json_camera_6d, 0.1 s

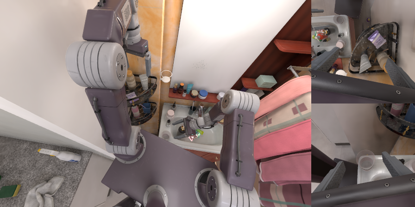R 139 194 809, -66 39 64, -5 -87 49, 88. L -88 -166 552, 0 54 84, -90 -36 24, 110. Camera 1819, 0 -54 -84
{"right": {"position": [0.139, 0.194, 0.809], "rotation": [-0.753, -0.291, -0.591, -0.045, -0.872, 0.487], "gripper": 0.088}, "left": {"position": [-0.088, -0.166, 0.552], "rotation": [-0.433, 0.757, -0.490, -0.902, -0.363, 0.236], "gripper": 0.110}}

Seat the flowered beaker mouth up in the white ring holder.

{"right": {"position": [0.135, 0.222, 0.853], "rotation": [-0.701, -0.418, -0.577, 0.089, -0.855, 0.511], "gripper": 0.088}, "left": {"position": [-0.088, -0.165, 0.552], "rotation": [-0.433, 0.757, -0.490, -0.902, -0.363, 0.235], "gripper": 0.110}}
